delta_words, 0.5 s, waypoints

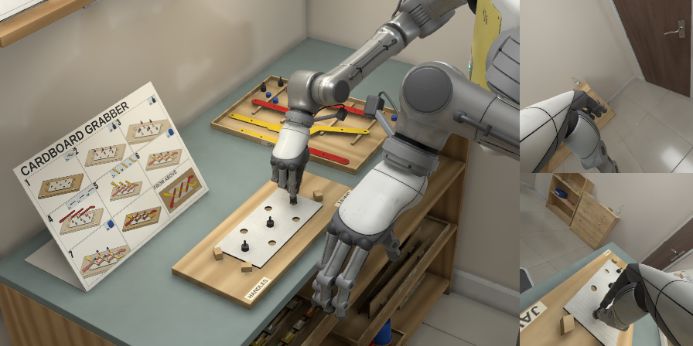R 35 1099 1476, -3 100 -6, -45 -6 -89, 0, tips 17 40 134, 18 57 135, 7 47 72, -11 45 64. L 94 679 742, 0 100 1, 72 -1 70, 104, tips 9 10 133, 25 -112 135, 6 -113 135, -11 -113 131. Base. Camera 1159, -2 58 82, 100 4 0

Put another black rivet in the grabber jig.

R down 9t500505498i501494498m500500499r500500499 L right 0 tipaway 0 B500500500
